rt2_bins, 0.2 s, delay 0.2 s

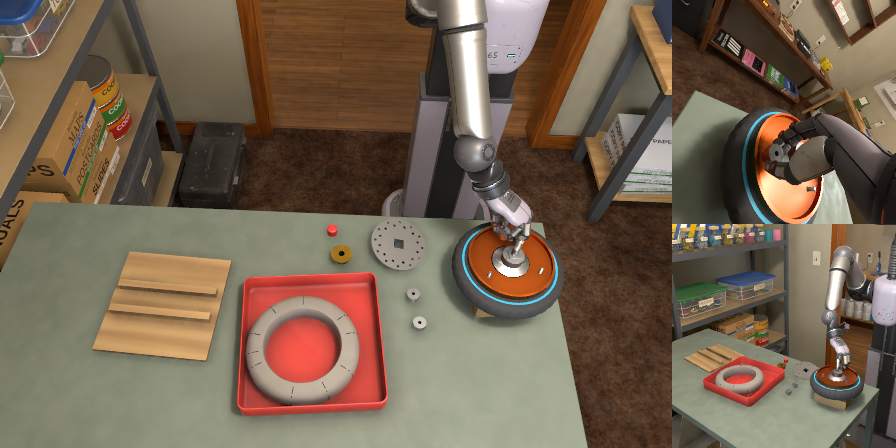R 514 -10 122, 1 1 -100, 51 86 1, 17, tips 11 23 104, 20 53 105, 5 52 105, -8 36 47. Base. Camera 1128 -300 984, -58 -3 -81, -5 100 0

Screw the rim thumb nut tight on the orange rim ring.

0 129 128 129 128 128 50 248 128 128 128 128 128 128 128 128 128 128 128 128 128 128 128
